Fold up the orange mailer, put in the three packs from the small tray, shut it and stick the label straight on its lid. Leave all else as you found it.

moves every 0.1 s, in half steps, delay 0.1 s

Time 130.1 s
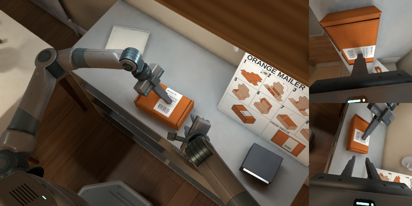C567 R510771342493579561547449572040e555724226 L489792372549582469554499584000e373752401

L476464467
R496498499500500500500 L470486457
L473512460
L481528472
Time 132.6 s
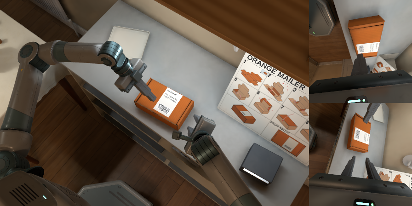C567 R512771341492580560548450572040e555723225 L471776371549582469554499584013e357743403

L398480553e405502495
R498498498 L398480553e407496487
L398480553
L404480550
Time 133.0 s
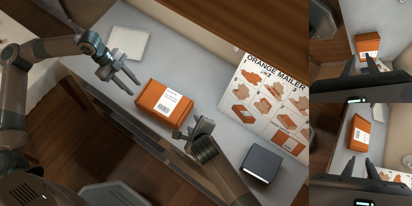C567 R512771342492580560548450573040e555723225 L453773381549582469554500584040e339743402

L434486534
L468494516
hold
hold
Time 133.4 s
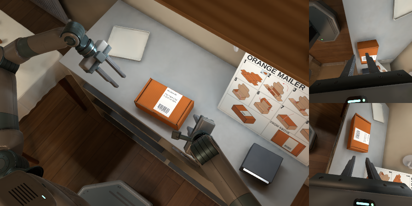C567 R512771342492580560548450573040e555723225 L440771388549582469554500584040e328743400

hold
hold
hold
hold
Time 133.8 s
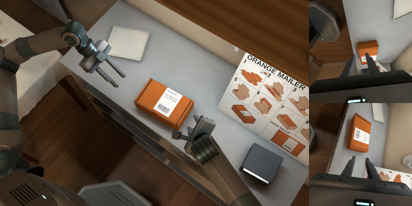C567 R512771342492580560548450573040e555723225 L440771388548582469554500584040e328743400

hold
hold
hold
hold
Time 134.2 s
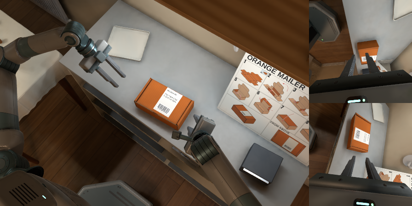C567 R512771342492580560548450573040e555723225 L440771388548582469554500584040e328743400

hold
